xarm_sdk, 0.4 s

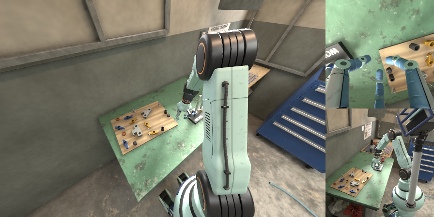R 353 -239 101, 6 10 -99, 77 63 11, 37, tips 0 -32 146, 21 12 145, -20 12 146. Base. Head -37 47. Camera 38 162 709, 55 -42 -73, -61 -80 0
arm.set_servo_cartesian([353.4, -239.1, 101.4, 173.5, -2.2, 129.5])
arm.set_gripper_position(220)
arm.move_thumb(0.0, -31.9, 145.9)
arm.move_index(20.7, 11.8, 145.4)
arm.move_middle(-20.3, 11.8, 145.7)
base.move(0.0, 0.0, 0.0)
head.move(-37.3, 46.7)

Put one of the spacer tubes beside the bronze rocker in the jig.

arm.set_servo_cartesian([456.1, -211.1, 88.9, 179.9, -0.2, 138.8])
arm.set_gripper_position(230)
arm.move_thumb(0.0, -27.9, 146.8)
arm.move_index(24.6, 13.7, 147.0)
arm.move_middle(-24.2, 13.7, 147.2)
